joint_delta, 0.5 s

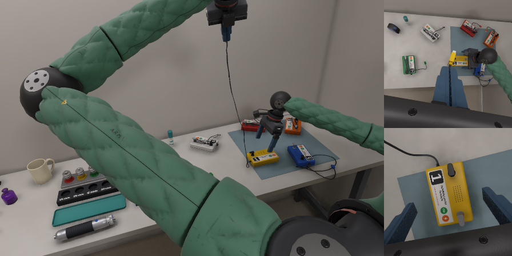R joints 50 33 -51 94 69 -91 138, 821 -119 100, 0 30 -95, 100 -1 0, 103. L joints 109 40 -76 109 90 -91 -121, 742 90 624, 46 -17 -87, -21 -97 7, 1. Torso joints 733. Camera -66 406 845, 82 -18 -54, -26 -96 -8

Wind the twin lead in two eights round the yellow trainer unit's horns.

R474496484472478542480500 L500500500500500500500499
